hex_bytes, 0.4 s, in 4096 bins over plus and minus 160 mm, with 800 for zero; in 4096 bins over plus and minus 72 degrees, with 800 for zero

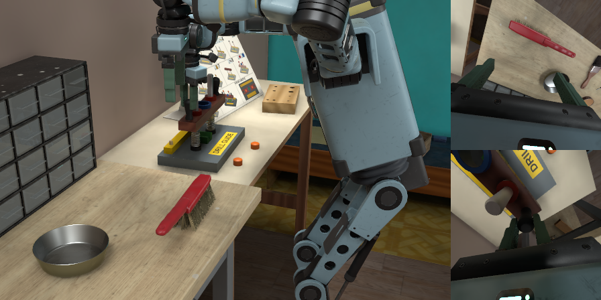R -110 578 1676, -2 100 0, 72 1 -69, 27. L -107 381 1212, 0 100 0, -10 0 -100, 110. Base. Camera 786, 0 40 92, 100 0 0

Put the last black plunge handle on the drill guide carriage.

7F580780480A813D36D71800800800800800800000800800800
